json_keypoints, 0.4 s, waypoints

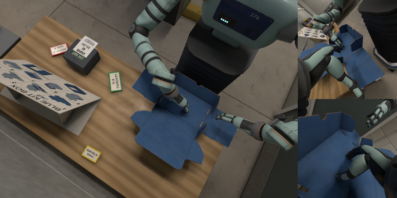R 404 -24 874, 0 1 -100, 9 100 1, 57, tips 13 4 104, 17 74 106, 4 73 105. L 383 207 957, -6 5 -100, -6 100 5, 81, tips 12 31 89, 18 -110 89, 3 -111 91. Base. Camera 699 -34 1732, -27 -13 -95, -54 84 4
{"right": {"points": [404.2, -25.3, 994.4, 400.8, -62.6, 874.0, 408.0, 14.0, 874.7], "thumb": [12.9, 3.9, 104.1], "index": [17.2, 74.1, 105.5], "middle": [3.5, 72.7, 104.8]}, "left": {"points": [390.3, 200.8, 1076.2, 379.6, 256.9, 959.3, 385.6, 156.6, 954.0], "thumb": [12.5, 30.8, 88.9], "index": [18.1, -109.6, 89.4], "middle": [3.3, -111.0, 90.6]}, "base": [0.0, 0.0, 0.000]}

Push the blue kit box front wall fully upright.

{"right": {"points": [405.5, -25.9, 983.3, 401.6, -64.7, 863.4, 408.8, 12.3, 863.2], "thumb": [12.3, 4.0, 104.3], "index": [17.3, 72.8, 105.0], "middle": [3.5, 74.5, 105.4]}, "left": {"points": [449.4, 205.7, 1076.5, 385.8, 253.2, 973.4, 412.4, 156.9, 961.7], "thumb": [12.5, 30.9, 89.5], "index": [17.7, -110.0, 89.4], "middle": [3.3, -110.7, 91.1]}, "base": [0.1, 0.0, 0.000]}
